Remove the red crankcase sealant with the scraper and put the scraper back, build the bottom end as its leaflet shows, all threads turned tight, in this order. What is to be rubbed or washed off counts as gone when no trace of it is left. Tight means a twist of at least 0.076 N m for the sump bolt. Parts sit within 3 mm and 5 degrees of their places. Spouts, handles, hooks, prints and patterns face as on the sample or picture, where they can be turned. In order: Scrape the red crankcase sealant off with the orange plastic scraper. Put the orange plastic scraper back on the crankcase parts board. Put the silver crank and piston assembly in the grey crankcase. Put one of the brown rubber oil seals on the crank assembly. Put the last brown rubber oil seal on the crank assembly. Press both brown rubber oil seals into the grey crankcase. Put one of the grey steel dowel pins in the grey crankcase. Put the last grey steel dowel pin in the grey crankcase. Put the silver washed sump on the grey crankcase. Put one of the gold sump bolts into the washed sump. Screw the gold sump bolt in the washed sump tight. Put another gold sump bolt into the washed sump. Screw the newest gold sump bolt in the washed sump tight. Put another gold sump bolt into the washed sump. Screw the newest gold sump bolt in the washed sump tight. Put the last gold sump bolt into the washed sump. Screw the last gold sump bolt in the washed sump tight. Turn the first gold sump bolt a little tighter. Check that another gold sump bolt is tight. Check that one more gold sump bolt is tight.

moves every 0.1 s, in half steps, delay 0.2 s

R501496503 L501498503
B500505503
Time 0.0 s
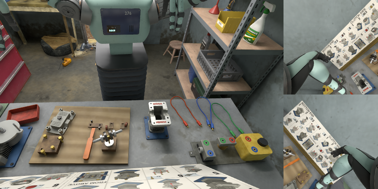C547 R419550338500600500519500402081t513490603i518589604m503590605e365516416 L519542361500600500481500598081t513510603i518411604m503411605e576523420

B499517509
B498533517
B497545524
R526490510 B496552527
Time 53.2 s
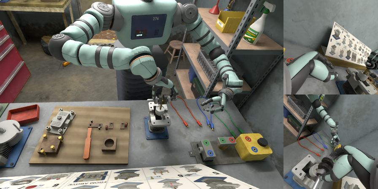C547 R525616354501600499600499509056t512507605i517575606m503576605e432576372 L577632359404526490489500599006t513474604i513448605m505463562e619622460

R498540503
R498540503
R499536502
R499532502
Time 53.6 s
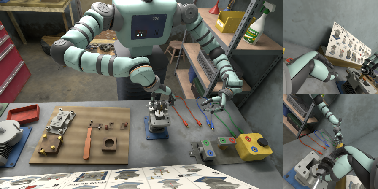C547 R525626354501600499600499509056t512507605i517575606m503576605e432582372 L577632359404526490489500599006t513474604i513448605m505463562e619622460

R499530502
R499524502
R499516502
R499514502
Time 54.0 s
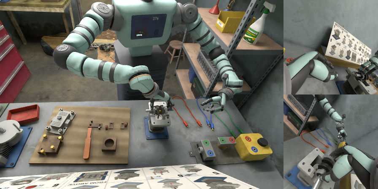C547 R525632354501600499600499509056t512507605i517575606m503576605e433586373 L576632359404526490489500599006t513474604i513448605m505463562e619622460

R498514503
R498510503
R499510502
hold
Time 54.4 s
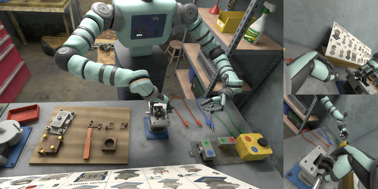C547 R525635355501600498600500509056t511507604i517575605m503576605e433587373 L576631359404526490489500599006t513474604i513448605m505463562e619622460

Rt505541488
R497510501
hold
Rt503532494i500479499m500487499
R497504501t501511500i500493500m500496500
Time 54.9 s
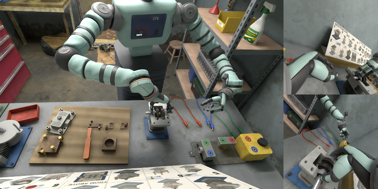C547 R526635354500600498600500509056t511506604i517575605m503576605e433587373 L576632359404526490489500599006t513474604i513448605m505463562e619622460

R497498501t500499500i500501500m500501500
R497496501t500499500i500501500m500501500
Rt500499500i500502500m500502500
Rt500499500i500502500m500502500
R498496503t500495499i500505500m500506500
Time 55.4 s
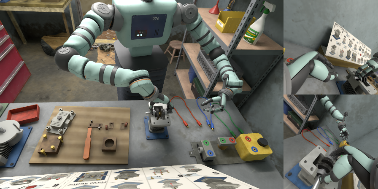C547 R526635354501600499600500509061t512504604i518578605m503578605e433587373 L577632359404526490489500599006t513474604i513448605m505463562e619622460

R498490503t501487499i500508500m500510500
R499482502t501491500m501508500
R496472503t501496501m501503500
R492464502i500499500m500498499
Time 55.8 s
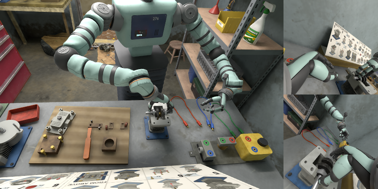C547 R525633354501600498600499509081t512493604i518586605m503587606e433586373 L576632359404526490489500599006t513474604i513448605m505463562e619622460

R478460502t500502500i500497500m500496499
R468462500i500497500m500496500
R466472499t500501500
R472482500
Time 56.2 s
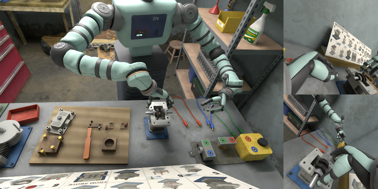C547 R520625354501600498600499509075t513496604i518583605m503583605e428582373 L577632359404526490489500599006t513474604i513448605m505463562e619622460

R486490501e493488501
hold
hold
hold
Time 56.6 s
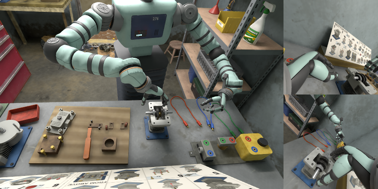C547 R518624354501600499600499509074t513496605i518583605m503582605e426580374 L576632359404526490489500599006t513474604i513448605m505463562e620623460

hold
Rt500499500i499501500m500495499
Rt500497500i498503500m500477494
Rt500495499i496505499m501459476
Rt500495499i496505499m502462462
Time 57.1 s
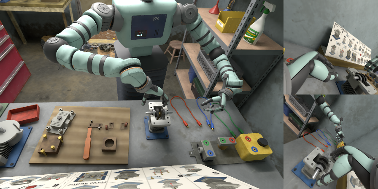C547 R518624354501600498600499509074t513495605i517584605m503580605e426579374 L576632359404526490489500599006t513474604i513448605m505463562e620623460

Rm502477465
Rm501493482
Rm500498494
Rm500500497
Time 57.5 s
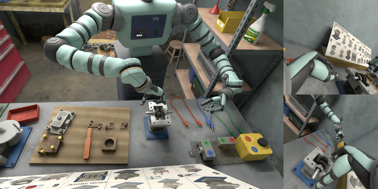C547 R518624354501600499600499509060t512490603i513588604m505537567e426579374 L576632359404526490489500599006t513474604i513448605m505463562e620623460

Rt500502500i500499500m500500497
R495498502500506500500t500510501i500494501
R486502501500516500500t500515501i500489501
R474508501500532500500t500514501i500490500
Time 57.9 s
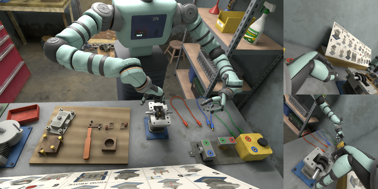C547 R518624354501600498600499507054t513493604i513584606m505537563e425579374 L577632359404526490489500599006t513474604i513448605m505463562e620623460

R461512501500550500500t500512500
R449520501500562500500t500512500i500493499
R443526500500570500500t500512500i500490500
R441532499500576500500t500504500i500489500
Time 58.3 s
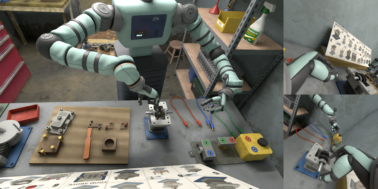C547 R508628354500600498594500466030t513511605i513571606m505537563e416577378 L576632359404526490489500599006t513474604i513448605m505463562e620623460

R444536498501578498500t500502500i500496500
R448540498501578498500t500502500i500496500
R454544497500578500500t500499500i500498500
R462546499500578500500t501509499i501488498m500500499
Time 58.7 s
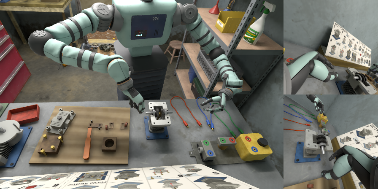C547 R497636353500600499565499424023t513515605i513564606m505537563e409579382 L576632359404526490489500599006t513474604i513448605m505463562e620623460

R468548500500576500500t500502500i500498500m500500499
R477550501502576501500m501500500
R484548500502574501500m500500501
R490542501499562502500
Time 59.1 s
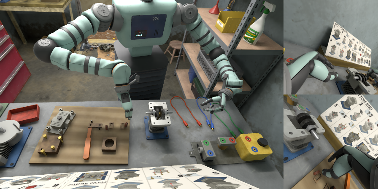C547 R490648352501600500506500400017t513518605i513560606m506537562e413588381 L576632359404526490489500599006t513474604i513448605m505463562e620623460

R496538503499548502500
R498530503500530500500
R498520503500514500500
R497510501
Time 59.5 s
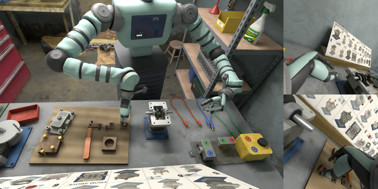C547 R489656352501600500475500403018t513518605i513561606m505537563e421596379 L577632359404526490489500599006t513474604i513448605m505463562e620623460

hold
hold
R501498503
R501504503500502500500
R499510502500504500500
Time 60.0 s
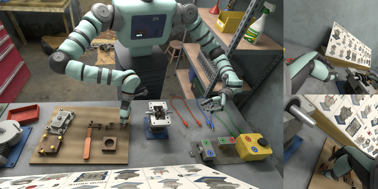C547 R489657352500600500474500403018t513518605i513561606m505537563e421597379 L576632359404526490489500599006t513474604i513448605m505463562e620623460

R499518502
R499524502500502500500t500504500i500496500
R499520502t500507500i500494500
R499512502i500494500
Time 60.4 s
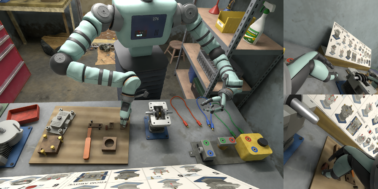C547 R489662352500600500472500404018t513518605i513560606m505537563e422600380 L576632359404526490489500599006t513474604i513448605m505463562e620623460

Rt500506500i500493500
Rt500502499i500497499
Rt501506498i501492498m500500498
Rt501511497i502488496m500500497
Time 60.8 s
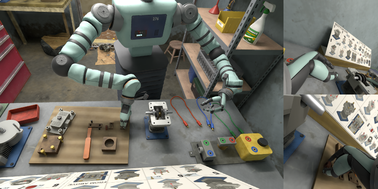C547 R489663352500600500472500404011t513523605i513556606m505537563e423600380 L576632359404526490489500599006t513474604i513448605m505463562e620623460

Rt501512497i502487496
Rt501512497i502486496m500500497
Ri501487496m500500497
R500492504
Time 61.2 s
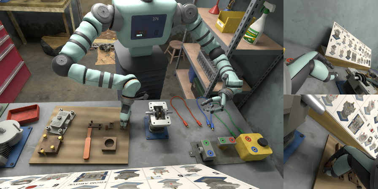C547 R489663352500600500472500404010t513523604i513555605m505537560e423601380 L576632359404526490489500599006t513474604i513448605m505463562e620623460

R500484504t501513496m500500497
R502466501500498500500
R504450500500496500500
R511432501500492500500t500508498i501491498m500500498
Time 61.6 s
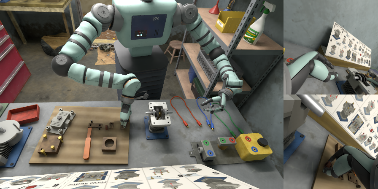C547 R489661353500600500472500404009t513523604i513554605m505537557e422599379 L576632359404526490489500599006t513474604i513448605m505463562e620623460

R521420503500488500500t500505499i501494499m500500498
R538414505500486500500m500501499
R553412504500486500500
R569416504500486500500m500500501
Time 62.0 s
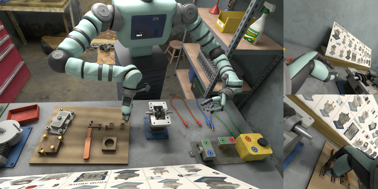C547 R494644353500600500481500402010t513523604i513555606m505537554e424591376 L576632359404526490489500599006t513474604i513448605m505463562e620623460

R581424506502486501500
R595436507500484500500
R601448508500484500500t500507498i501493498
R605464509500486500500t500508498i501492498
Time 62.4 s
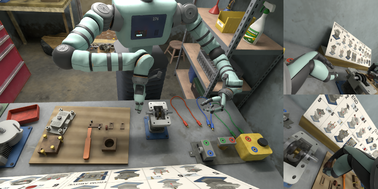C547 R512628354500600500492500400010t513523605i513555606m505537555e439582371 L576632359404526490489500599006t513474604i513448605m505463562e620623460

R605478509499486497500t500509498i501490497m500501499
R598498509499486497500t501510498i502489497m500501498
R584518506499486497500t501512497i502488496
R560536504499488497500t501513496i502488496
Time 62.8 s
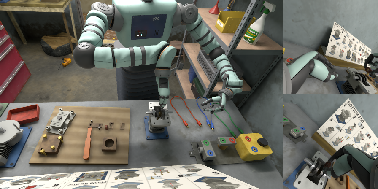C547 R532623355500600500501500400010t512523604i513554605m505537555e460581370 L577632359404526490489500599006t513474604i513448605m505463562e620623460

R535546503498490499500
R514548503498494499500
R503542502
R497528501t501509498i501491498
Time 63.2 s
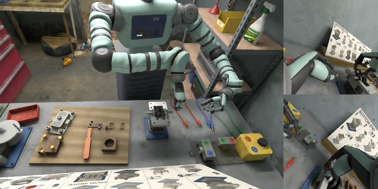C547 R545631356499600500509500400010t512523604i513554605m505538553e468588372 L577632359404526490489500599006t513474604i513448605m505463562e620623460

R497518501t501505499i501494499
Rm500500501
R496500503
Rt500506499m500499502
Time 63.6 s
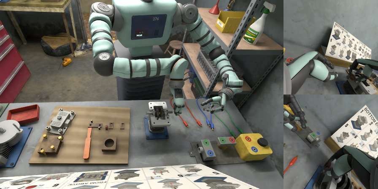C547 R545638356500600500510500400011t513523604i513555606m505538553e468591373 L577632359404526490489500599006t513474604i513448605m505463562e620623460

hold
hold
hold
R495496502501500498500t501509498i501491498
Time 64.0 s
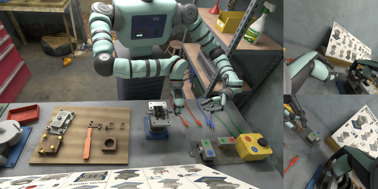C547 R545638356500600500510500400010t512523605i513555606m505537555e467591373 L577632359404526490489500599006t513474604i513448605m505463562e620623460

R490496501500500496500i501491497m500501499
R484498500500500496500t501510498i501490497m500501498
R480498498
R480496498
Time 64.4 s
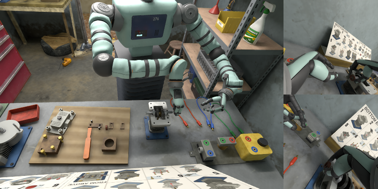C547 R543638356502600500510500400010t512523605i513554605m505538554e465592373 L577632359404526490489500599006t513474604i513448605m505463562e620623460

R481496501
R484496500t500511497i502490497
R486496501t499513496i502488496
Rt498515496i502486496
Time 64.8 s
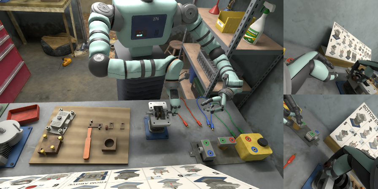C547 R540638355502600500510500400010t515523605i513554605m505538553e462592372 L577632359404526490489500599006t513474604i513448605m505463562e620623460

Rt497516495i502484495
Rt497518494i502482494
Rt497519493i503480492
R493498501t498514496i502485495
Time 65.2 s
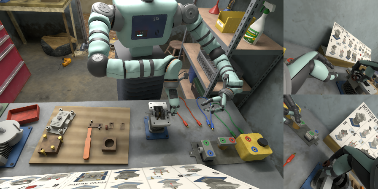C547 R540638355502600500510500400009t515524605i513554606m505538553e461592372 L577632359404526490489500599006t513474604i513448605m505463562e620623460

R499498502t499505499i501495499
R505498503t500499500i500501500
R503496502t500499500i500502500
Rt500498500i500502500
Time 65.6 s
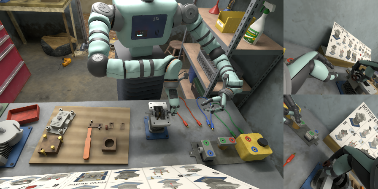C547 R541638355502600500510500400011t515523605i513555606m505538553e462592372 L576632359404526490489500599006t513474604i513448605m505463562e620623460

R501490503t500498500i500502500
R499482502t500494500i500505500m500500501
R490472501t499495500m500499505
R479464500t498499500i499501500m500500505
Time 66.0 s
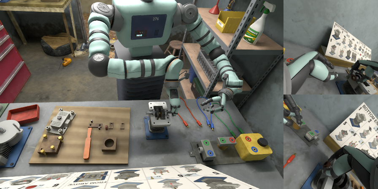C547 R541636355502600500510500400015t515520605i513559606m505538553e463591372 L577632359404526490489500599006t513474604i513448605m505463562e620623460

R456464496500498500500t498499500i499501500m500500505
R434468495m500500505
R410482493500498500500
R396494490t499500500
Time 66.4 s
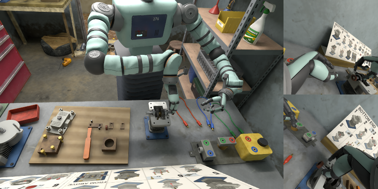C547 R535630355502600500511500401019t514518605i513561606m505537559e454586370 L577632359404526490489500599006t513474604i513448605m505463562e620623460

R389502490501498503500
R387510489501496503500m500500501
R387518489
R389522490501498503500
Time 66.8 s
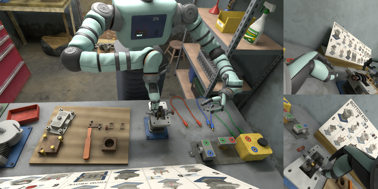C547 R509630352502600500513500401019t513517605i513562606m505537562e430586373 L577632359404526490489500599006t513474604i513448605m505463562e620623460

R391528490501498503500
R395534491499498502500
R400542490499496502500
R408550492
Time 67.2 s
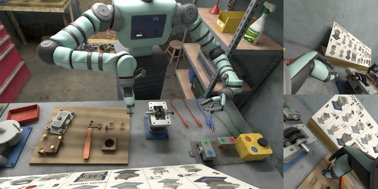C547 R485636349501600500515500401019t513517605i513562606m505537562e407585385 L576632359404526490489500599006t513474604i513448605m505463562e620623460

R425554495500498500500
R443558496500498500500
R464554498
R480546498499498502500
